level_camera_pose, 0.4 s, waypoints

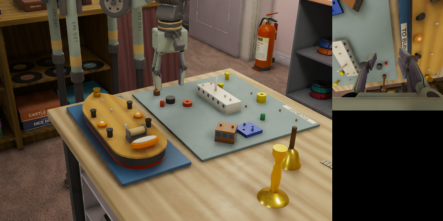R 9 454 1067, 0 100 0, -95 0 -32, 57. Base. Camera 587, 0 46 89, 100 0 0
R502614517500600500405500468057 B500500500

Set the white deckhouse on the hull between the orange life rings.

R536613542500600500410500456073
